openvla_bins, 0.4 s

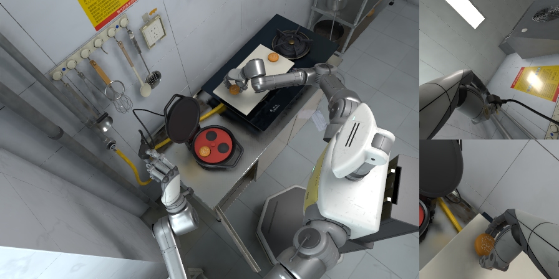R 128 -264 1445, 12 42 90, -82 -48 33, 50, tips 13 17 134, 25 83 135, 7 84 135, -11 44 65. L -180 51 807, -76 -65 3, -41 52 75, 3, tips 18 -42 131, 17 -76 134, 7 -49 68, -11 -46 60. Base. Camera 1953, -11 -42 -90

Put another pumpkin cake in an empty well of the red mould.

115 156 95 129 135 141 83 128 128 128 128 126 128 128 127 128 128 128 128 128 128 128 128 128 128 0 128 128 128 128 128 128 128 128 128 128 128 128 128 128 128
